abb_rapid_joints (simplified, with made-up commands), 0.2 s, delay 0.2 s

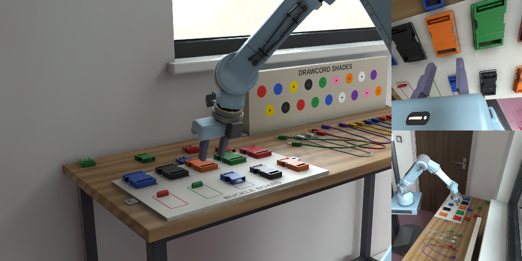R joints 37 36 35 111 136 -33 62, 581 -120 855, 31 -11 -95, -34 -94 0, 41. Torso joints 430. Base. Camera -1 738 1160, 58 -78 -24, -80 -60 -3
MoveAbsJ [37.3,35.6,34.7,111.0,136.1,-33.1,62.0], v10, fine, tool0;
g_MoveTo 41.2;
Set_torso [429.9];
Set_base [0.0,0.0,0.0];

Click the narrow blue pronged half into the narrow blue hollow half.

MoveAbsJ [36.2,46.9,37.6,90.3,146.2,-48.2,54.4], v500, fine, tool0;
Set_base [-0.1,0.0,0.0];
